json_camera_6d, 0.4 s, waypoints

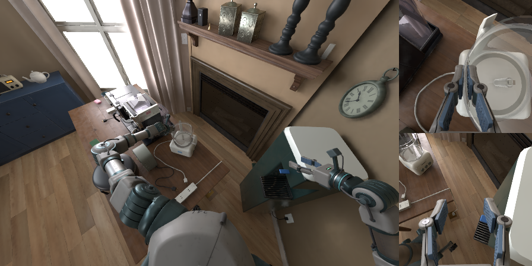R 428 127 575, -26 -21 94, 94 -26 21, 55. L -215 -33 1065, 19 -2 98, 96 23 -18, 4. Base. Head 30 53. Camera 1823, 0 -61 -79
{"right": {"position": [0.428, 0.127, 0.575], "rotation": [-0.204, -0.942, -0.268, 0.942, -0.263, 0.206], "gripper": 0.055}, "left": {"position": [-0.215, -0.033, 1.065], "rotation": [0.219, -0.973, -0.065, 0.956, 0.228, -0.185], "gripper": 0.004}, "base": [0.000, 0.000, 0.000], "head": [0.530, 0.916]}

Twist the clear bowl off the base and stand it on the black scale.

{"right": {"position": [0.429, 0.126, 0.576], "rotation": [-0.203, -0.942, -0.268, 0.942, -0.262, 0.207], "gripper": 0.055}, "left": {"position": [-0.216, -0.020, 1.055], "rotation": [0.043, -0.998, -0.036, 0.998, 0.044, -0.034], "gripper": 0.000}, "base": [0.000, 0.000, 0.000], "head": [0.527, 0.916]}
